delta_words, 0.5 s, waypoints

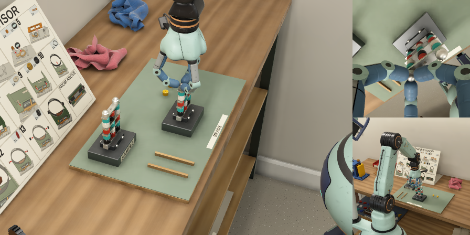R 37 687 975, 1 100 0, 100 -1 -3, 9, tips 0 -12 132, 11 6 132, -12 6 132. Base. Camera 815, 2 62 78, 100 -4 0

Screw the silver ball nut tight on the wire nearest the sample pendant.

R up 1 tipnear 1 ccw 58 open 5t500497500i502501500m499501500 B500500500
